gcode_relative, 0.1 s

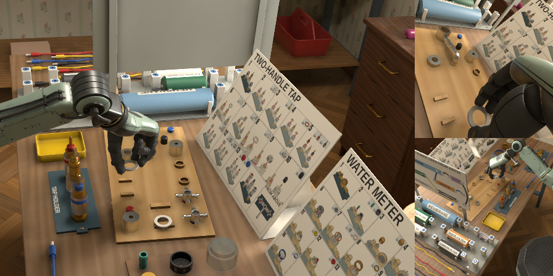R 582 122 128, 1 0 -100, 69 73 0, 31, tips 20 29 149, 31 80 150, 8 79 149, -13 51 69. Base. Camera 620 -978 929, 10 83 -55, 99 -6 9

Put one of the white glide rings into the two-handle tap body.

G91 G1 X-14.6 Y1.7 Z8.2 A-0.1 B0.0 C-3.9 S16.2
